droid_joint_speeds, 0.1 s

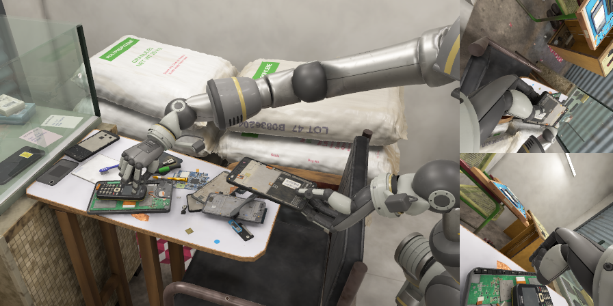R joints 80 55 -38 50 128 -41 -84, 818 -484 66, 48 12 -87, 74 47 47, 0, tips 18 37 68, 15 38 104, 5 37 63, -8 34 55, -19 33 50. L joints 59 -4 -44 122 13 -80 173, 625 -168 210, 54 -84 10, -19 -1 98, 0, tips 13 -33 104, 17 -47 106, 4 -44 105, -10 -40 102, -23 -41 92. Torso joints 97. Camera 958 218 644, -39 -72 -57, -88 47 0

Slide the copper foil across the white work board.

[-0.10, -0.07, 0.05, -0.01, 0.01, 0.05, -0.09, 1.00, 0.000, 0.000, 0.000, 0.000, 0.000, 0.000, 0.000, 0.000, 0.000, 0.000, 0.000, 0.000, 0.000, 0.000, 0.000, 0.00, 0.00, 0.00, 0.00, 0.00, 0.00, 0.00, 1.00, 0.000, 0.000, 0.000, 0.000, 0.000, 0.000, 0.000, 0.000, 0.000, 0.000, 0.000, 0.000, 0.000, 0.000, 0.000, 0.000]
